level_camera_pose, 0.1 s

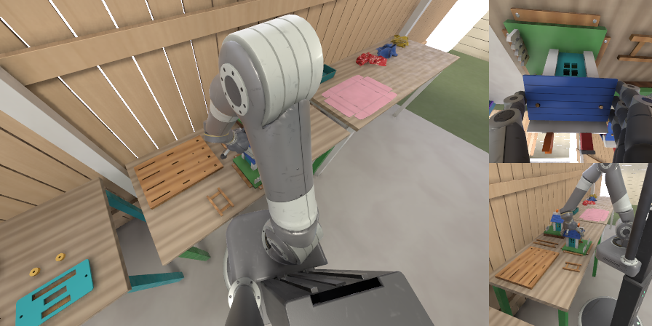R 26 652 507, 45 82 36, -59 -2 80, 152, tips 0 -91 176, 30 86 178, 0 87 178, -30 86 178. Base. Camera 813, 0 84 54, 100 0 0
R507663377545582536441498580152t500500500i500500500m500500500r500500500 B500500500

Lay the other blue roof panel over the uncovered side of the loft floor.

hold
